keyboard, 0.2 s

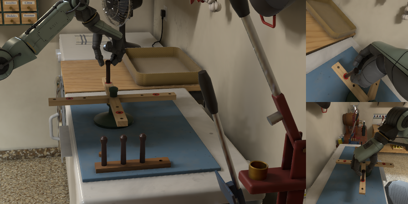R -154 491 1732, 0 100 0, 87 0 50, 26, tips 19 33 149, 31 78 150, 8 78 150, -13 50 70. Base. Camera 681, 1 35 94, 100 -3 0

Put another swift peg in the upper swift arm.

> z3 thumb 1 1 0 index 0 -2 0 middle 0 -1 0 ring 0 0 4
